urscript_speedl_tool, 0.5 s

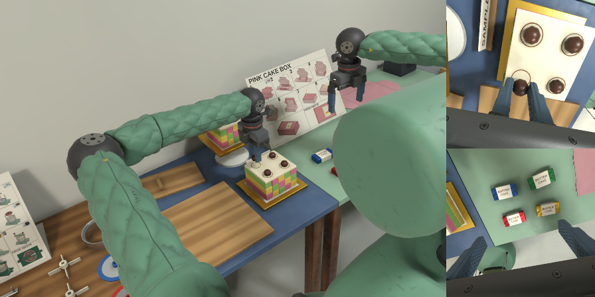R 337 619 1065, 0 100 0, 89 0 46, 110. L 18 726 964, 0 100 1, 53 0 -85, 23. Camera 1642, -7 58 81, 99 12 0

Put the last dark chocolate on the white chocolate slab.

speedl(in_tool([-0.003, 0.002, -0.001, 0.00, 0.00, 0.00]), a=5) # right
rq_move(1) # right
speedl(in_tool([0.005, 0.000, 0.039, 0.00, 0.00, 0.00]), a=5) # left
rq_move(204) # left
